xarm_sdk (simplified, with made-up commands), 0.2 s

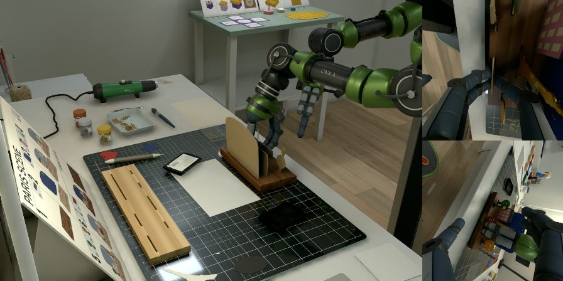R 261 -39 103, 30 78 -54, 6 55 83, 99, tips 0 -59 146, 12 57 146, -12 57 147. L 363 -3 46, -10 -5 -99, 89 43 -11, 0, tips 0 8 145, 12 -8 146, -12 -7 147. Base. Camera 466 1067 634, 3 -88 -47, -100 -4 0
right.set_servo_cartesian([260.8, -39.1, 102.5, 123.2, 6.7, 163.4])
right.set_gripper_position(668)
right.move_thumb(0.0, -58.8, 145.6)
right.move_index(11.5, 57.4, 146.4)
right.move_middle(-11.5, 57.4, 146.6)
left.set_servo_cartesian([363.4, -3.4, 45.8, -173.8, 0.1, 115.9])
left.set_gripper_position(0)
left.move_thumb(0.0, 8.3, 145.0)
left.move_index(11.5, -7.9, 146.4)
left.move_middle(-11.5, -6.6, 146.7)
base.move(0.0, 0.0, 0.0)

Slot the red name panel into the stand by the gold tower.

right.set_gripper_position(672)
right.move_thumb(0.0, -59.1, 145.6)
right.move_index(11.5, 57.7, 146.4)
right.move_middle(-11.5, 57.8, 146.6)
left.set_servo_cartesian([363.4, -3.3, 45.3, -173.8, 0.0, 115.9])
left.set_gripper_position(19)
left.move_thumb(0.0, 11.3, 145.0)
left.move_index(11.5, -10.9, 146.4)
left.move_middle(-11.5, -9.6, 146.7)
base.move(0.1, -0.1, 0.0)
